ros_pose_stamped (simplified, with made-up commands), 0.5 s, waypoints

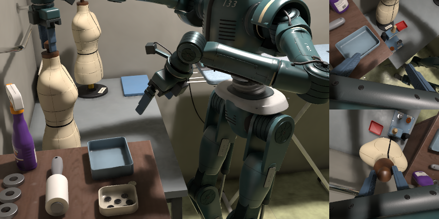R 627 -179 464, 0 0 -100, -17 98 0, 39. L 467 194 377, 20 -54 -82, -94 -35 0, 110. Base. Camera 1001 1166 872, -45 -78 -42, -86 51 -3
right_pose: {position: {x: 0.6272, y: -0.1791, z: 0.4642}, orientation: {x: -0.088, y: 0.996, z: -0.001, w: 0.001}}
right_gripper: {position: 0.0390}
left_pose: {position: {x: 0.4672, y: 0.1938, z: 0.3770}, orientation: {x: 0.784, y: -0.543, z: 0.247, w: 0.172}}
left_gripper: {position: 0.1100}
base: {forward: 0.0000, left: 0.0000, turn_left: 0.000}

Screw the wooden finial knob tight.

right_pose: {position: {x: 0.6271, y: -0.1788, z: 0.4642}, orientation: {x: -0.040, y: 0.999, z: -0.001, w: 0.001}}
right_gripper: {position: 0.0002}
left_pose: {position: {x: 0.4670, y: 0.1935, z: 0.3772}, orientation: {x: 0.784, y: -0.543, z: 0.247, w: 0.172}}
base: {forward: 0.0000, left: -0.0002, turn_left: 0.000}
